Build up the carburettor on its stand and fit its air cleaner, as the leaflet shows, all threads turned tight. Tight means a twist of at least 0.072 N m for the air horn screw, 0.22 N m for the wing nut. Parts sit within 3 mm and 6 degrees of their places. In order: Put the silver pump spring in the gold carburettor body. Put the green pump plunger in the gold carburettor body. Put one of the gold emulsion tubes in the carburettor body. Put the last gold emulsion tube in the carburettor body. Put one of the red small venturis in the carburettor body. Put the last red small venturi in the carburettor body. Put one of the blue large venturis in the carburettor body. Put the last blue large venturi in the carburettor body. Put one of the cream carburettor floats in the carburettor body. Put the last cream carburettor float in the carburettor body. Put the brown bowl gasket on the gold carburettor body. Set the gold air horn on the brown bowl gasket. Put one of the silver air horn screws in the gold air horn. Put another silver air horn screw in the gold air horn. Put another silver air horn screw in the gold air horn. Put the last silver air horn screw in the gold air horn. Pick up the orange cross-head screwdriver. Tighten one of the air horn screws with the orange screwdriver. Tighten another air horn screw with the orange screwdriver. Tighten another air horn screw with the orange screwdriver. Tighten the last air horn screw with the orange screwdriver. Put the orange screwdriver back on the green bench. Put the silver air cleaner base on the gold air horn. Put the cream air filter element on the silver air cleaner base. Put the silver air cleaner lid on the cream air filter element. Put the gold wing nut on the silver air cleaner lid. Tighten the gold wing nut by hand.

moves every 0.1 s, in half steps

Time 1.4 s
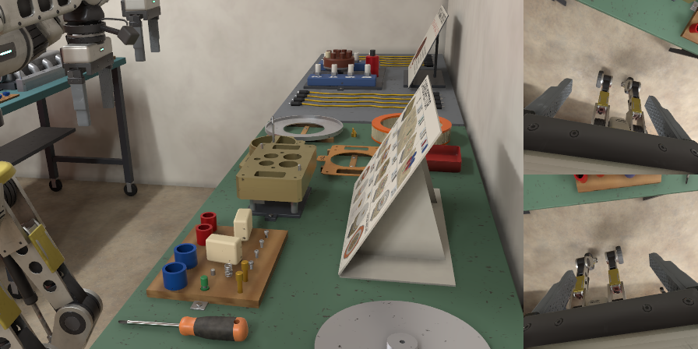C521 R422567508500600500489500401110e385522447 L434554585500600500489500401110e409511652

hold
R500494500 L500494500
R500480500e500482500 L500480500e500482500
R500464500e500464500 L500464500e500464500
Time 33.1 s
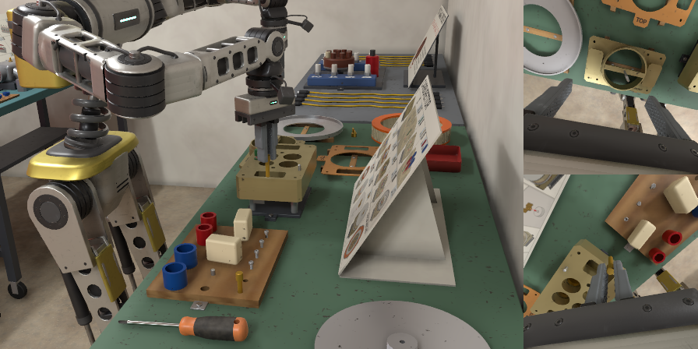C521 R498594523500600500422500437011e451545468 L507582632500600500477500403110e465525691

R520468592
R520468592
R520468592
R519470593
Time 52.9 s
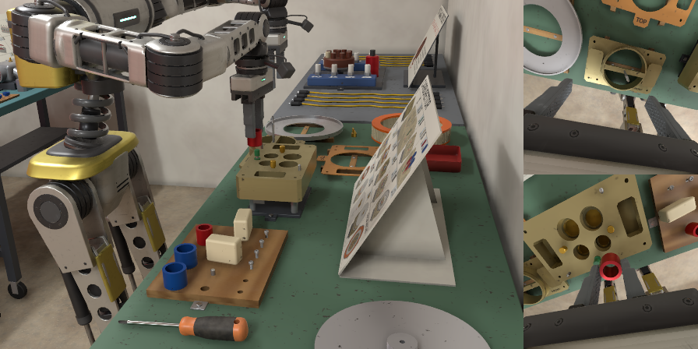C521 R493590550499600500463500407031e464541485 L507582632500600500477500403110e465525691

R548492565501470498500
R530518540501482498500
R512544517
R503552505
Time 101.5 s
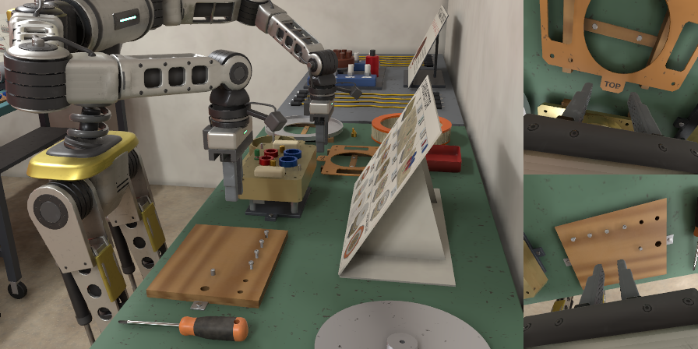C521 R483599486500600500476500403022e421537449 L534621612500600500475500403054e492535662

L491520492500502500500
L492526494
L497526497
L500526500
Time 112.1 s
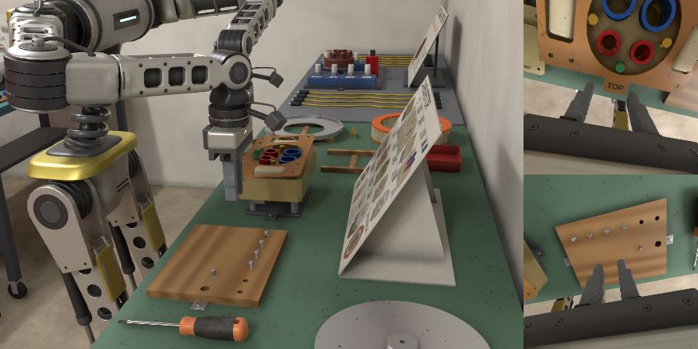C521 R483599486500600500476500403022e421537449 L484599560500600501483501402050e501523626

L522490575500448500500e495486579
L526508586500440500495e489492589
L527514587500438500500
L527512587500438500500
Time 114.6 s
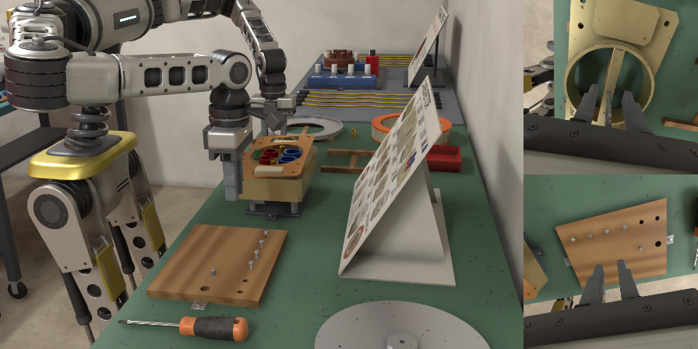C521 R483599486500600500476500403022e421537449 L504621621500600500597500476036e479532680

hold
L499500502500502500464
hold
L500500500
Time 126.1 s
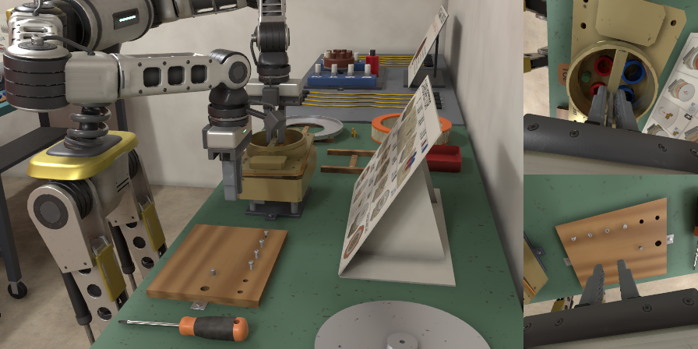C521 R482599486500600500476500403022e421537449 L503596552500600500597500476014e500522621

L501496498500500500500
hold
hold
L500498500499502502500
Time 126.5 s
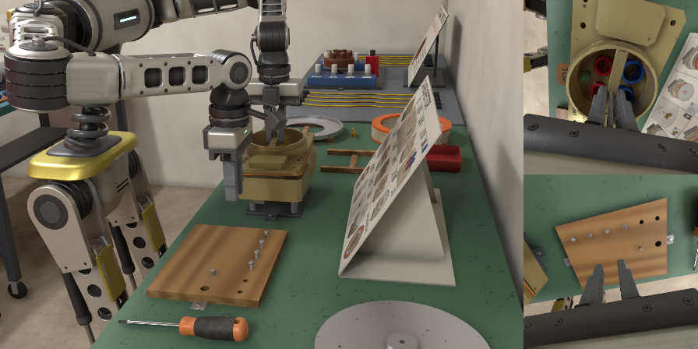C521 R483599486500600500476500403022e421537449 L503596552500600500597500476014e500521621

hold
hold
hold
L498496499502500501500
L498494499
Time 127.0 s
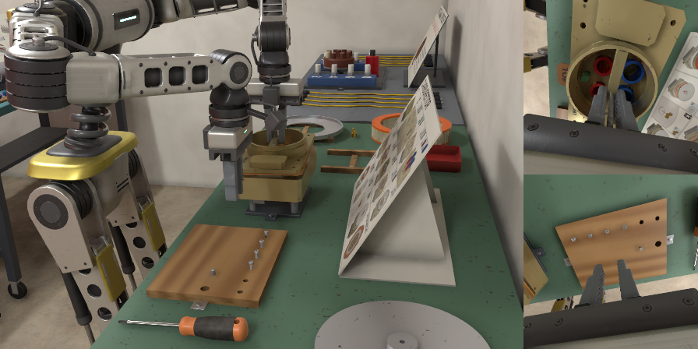C521 R483599486500600500476500403022e421537449 L503596552499600499597500476014e500522621

L499494502
L500496503
L500502503
L499506502502500501500
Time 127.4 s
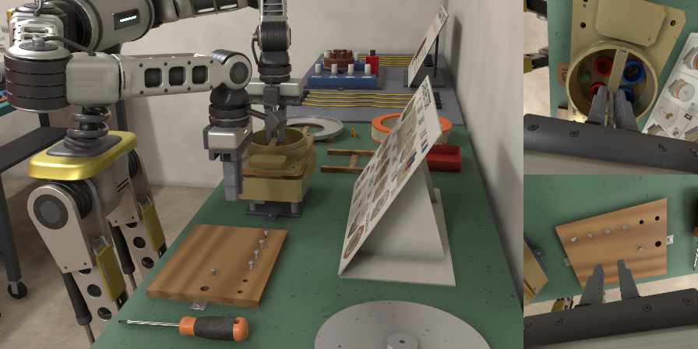C521 R483599486500600500476500403022e421537449 L503596552499600499597501476014e500522622

hold
hold
L500504500
L500508500
L500514500
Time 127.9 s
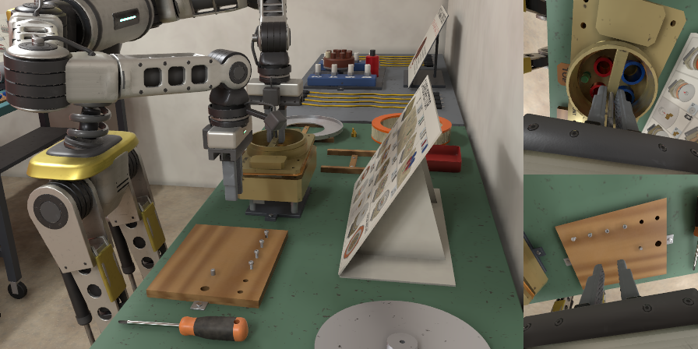C521 R483599486500600500476500403022e421537449 L503596552499600500597500476014e500522622

L499518502
L501498498500500500500
L500498500500500503500
hold
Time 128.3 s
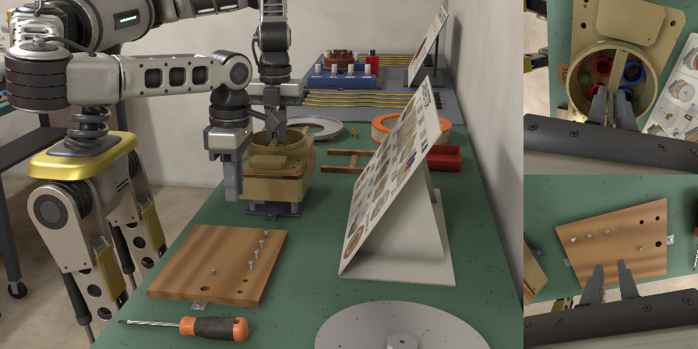C521 R483599486500600500476500403022e421537449 L503596552499600499597501476014e500522622

hold
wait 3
L500496500
L500494500503502500500
L498492499
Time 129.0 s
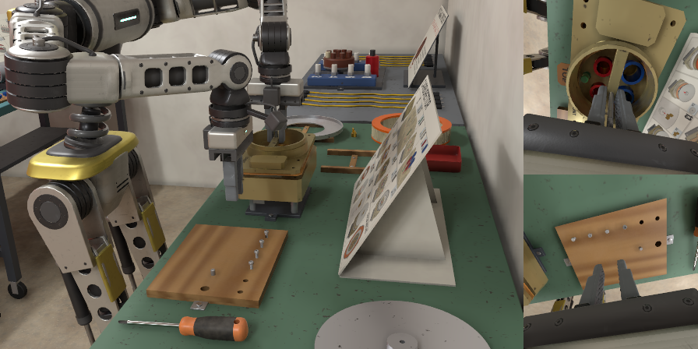C521 R483599486500600500476500403022e421537449 L503596552499600500597501475014e500522621

L497494497
L495498496
L497504497
hold
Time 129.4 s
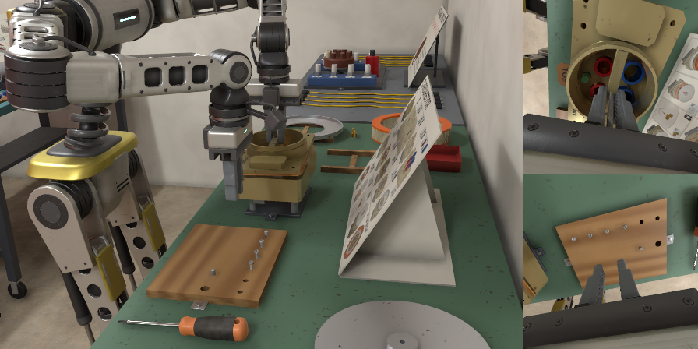C521 R483599486500600500476500403022e421537449 L503596552500600500597500476014e500522621

L497504497499502502500
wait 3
L497508497
L497514497
L497518497
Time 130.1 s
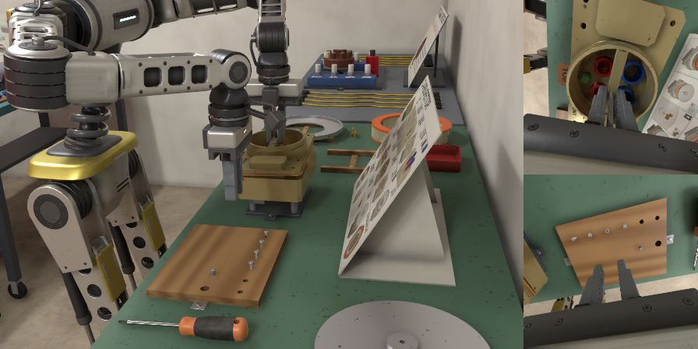C521 R483599486500600500476500403022e421537449 L503596552501600501597500476014e500522621

hold
L501498498500500500500
L498498499500502503500
hold
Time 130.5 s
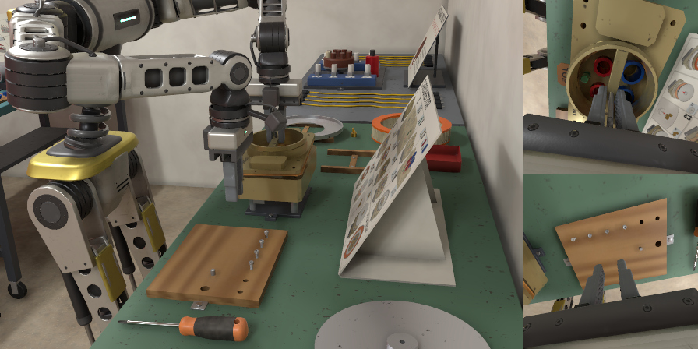C521 R483599486500600500476500403022e421537449 L503596552500600501597500476014e500522621

L498498499
hold
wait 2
L497496497499502502500
L497494497497502503500
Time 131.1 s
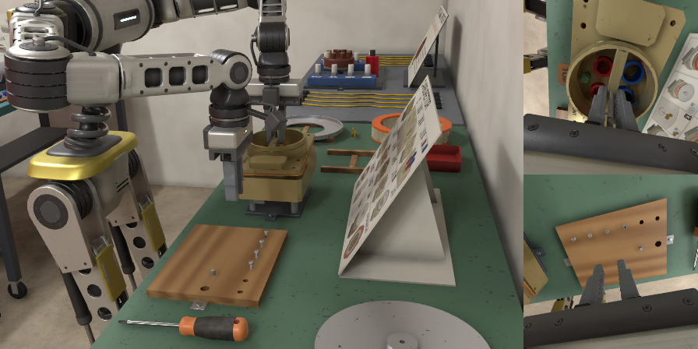C521 R483599486500600500476500403022e421537449 L503596552500600500597500476014e500522621

hold
L498494496
L499498494
L501502496
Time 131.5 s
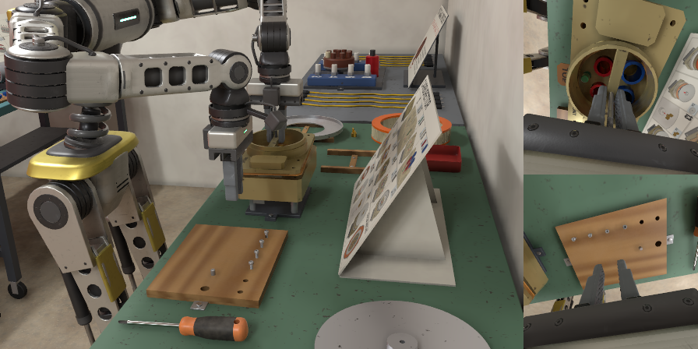C521 R483599486500600500476500403022e421537449 L503596552499600500597501476014e500522621

L501504496
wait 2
L499504494
L499508494
L499514494
L499518494
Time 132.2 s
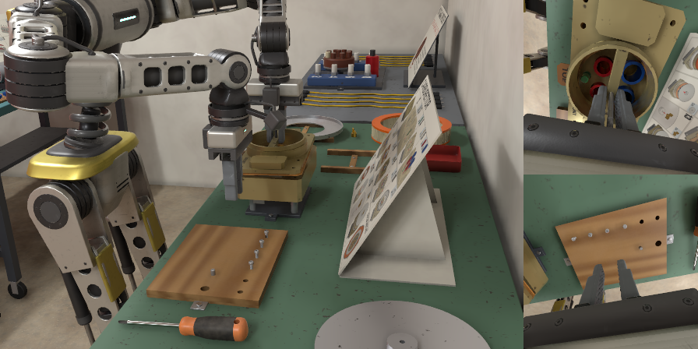C521 R483599486500600500476500403022e421537449 L503596552500600500597500476014e500522621

hold
L501498498500500500500
L503498497499500502500
hold
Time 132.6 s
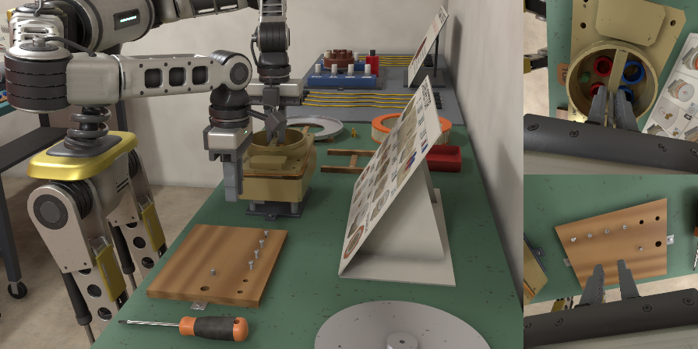C521 R483599486500600500476500403022e421537449 L503596552500600500597500476014e501522621

L500498497
hold
hold
hold
L501496496499502502500
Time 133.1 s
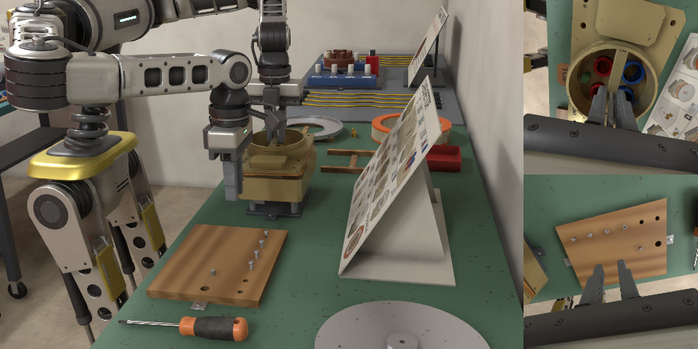C521 R483599486500600500476500403022e421537449 L503596552499600500597500476014e501522621

L501494496
L500494497
L501496498
L501500498
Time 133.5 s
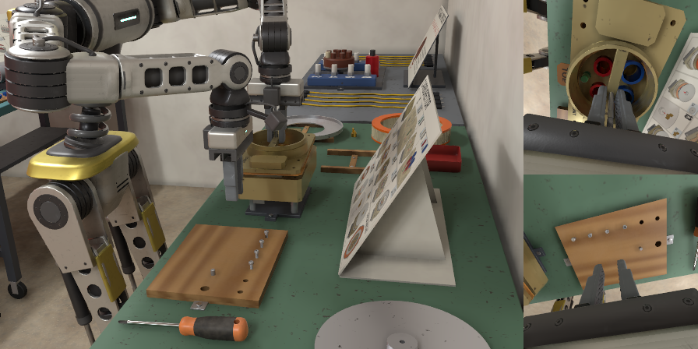C521 R483599486500600500476500403022e421537449 L503596552499600500597501476014e501522622

L501504498
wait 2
L501506498
L501510498
L501516498
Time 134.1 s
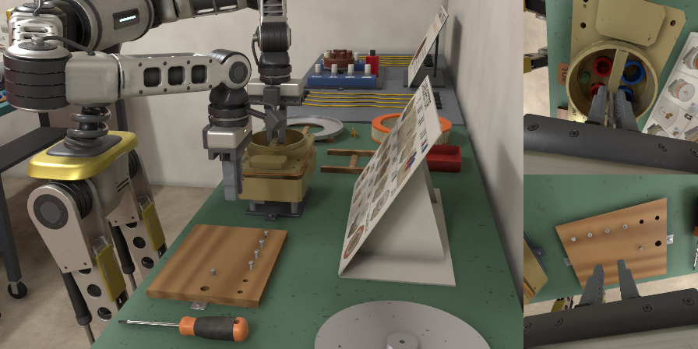C521 R483599486500600500476500403022e421537449 L503596552499600499597500476014e501522622

L501518498
hold
L501498498
hold
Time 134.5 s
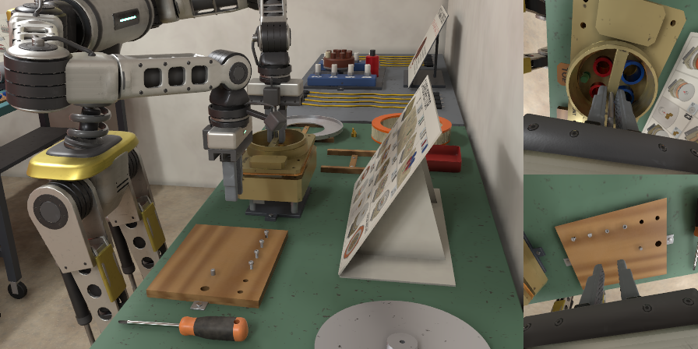C521 R483600486500600500476500403022e421537449 L503596552499600499597501475014e501522622

hold
hold
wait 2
L501496498
L501494498501500498500
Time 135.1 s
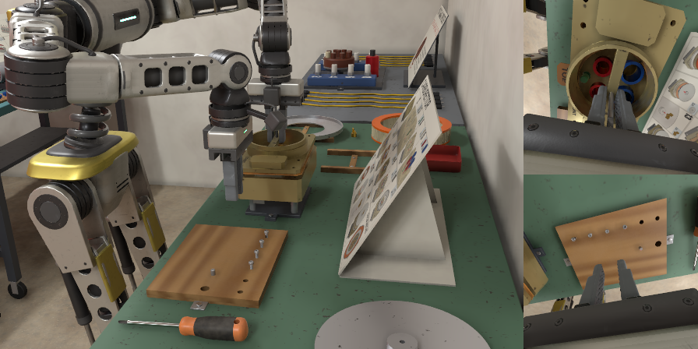C521 R483599486500600500476500403022e421537449 L503596552499600499597501475014e501522622

L498494499
L495494496
L494498498
L494502498
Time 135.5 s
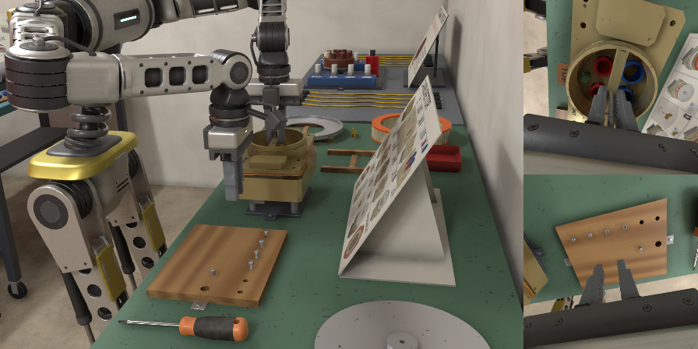C521 R483599486500600500476500403022e421537449 L503596552500600500597499476014e500522621

L496504499
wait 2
L497506497
L497510497
L497516497
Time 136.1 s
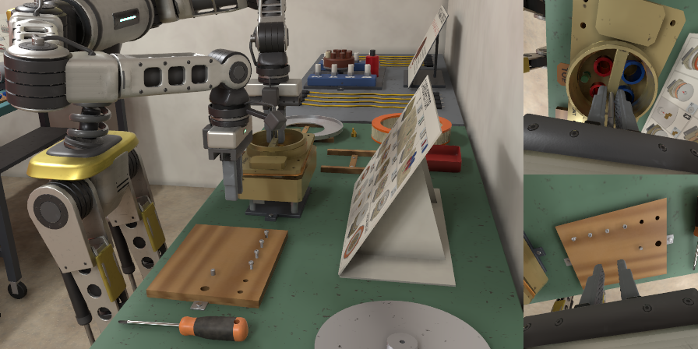C521 R483599486500600500476500403022e421537449 L503596552501600500597499476014e500522621

L497518497
L501498498500500500500
L498496499500500503500
hold
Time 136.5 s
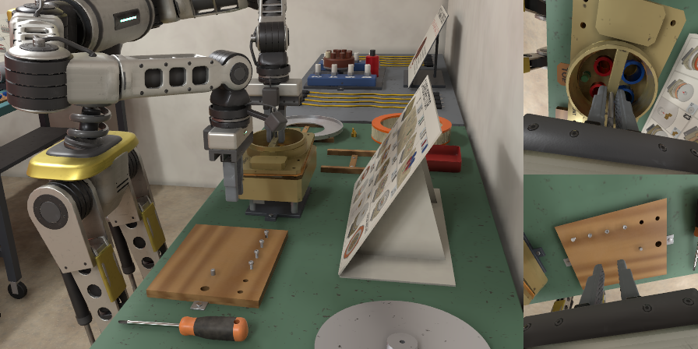C521 R483599486500600500476500403022e421537449 L503596552500600500597500477014e500522621

L498498499
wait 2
L498498499
L497496497499504502500
L497494497
hold
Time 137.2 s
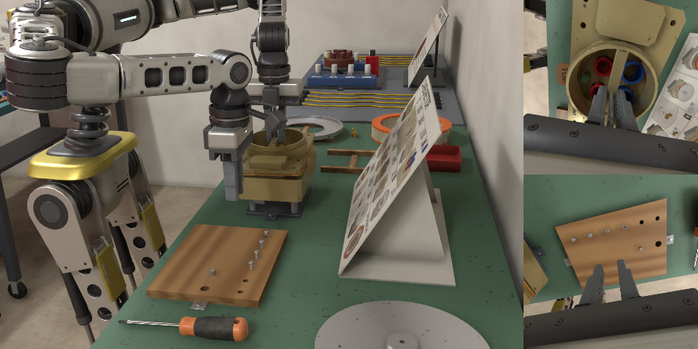C521 R483599486500600500476500403022e421537449 L503596552500600500597500476014e500522621

L499494494
L499498494
L499504494497502503500
hold
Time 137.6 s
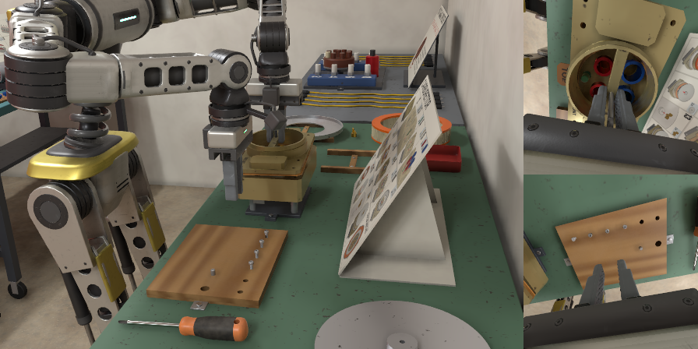C521 R483599486500600500476500403022e421537449 L503596552500600500597500476014e500522621

hold
L499504494
L499506494
L499512494
L499516494
L499518494
